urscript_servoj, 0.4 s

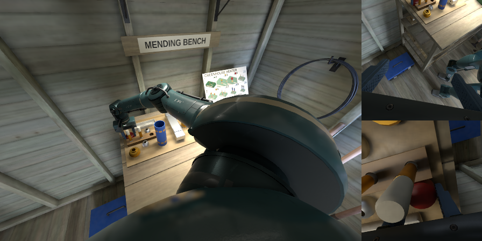R joints 79 27 -112 40 -75 65 -134, 601 -316 28, 0 0 -100, 57 82 0, 47. L joints 40 78 -19 120 -60 79 -40, 377 246 345, 16 -67 -73, -98 -20 -2, 110. Torso joints 485. Base. Head -57 41. Camera 75 -71 580, 41 -63 -66, -84 -54 0
servoj([1.3778, 0.4652, -1.9585, 0.6929, -1.3086, 1.1397, -2.3331]) # right
rq_move(147) # right
servoj([0.6954, 1.3607, -0.3306, 2.0866, -1.0533, 1.3780, -0.6935]) # left
rq_move(0) # left
set_torso([0.485])
set_base([0.000, 0.000, 0.0000])
set_head([-0.9975, 0.7197])

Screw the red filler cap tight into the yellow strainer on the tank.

servoj([1.4287, 0.5018, -1.9629, 0.7694, -1.3198, 1.1653, -2.2965]) # right
rq_move(172) # right
servoj([0.6929, 1.3640, -0.3290, 2.0883, -1.0511, 1.3757, -0.6948]) # left
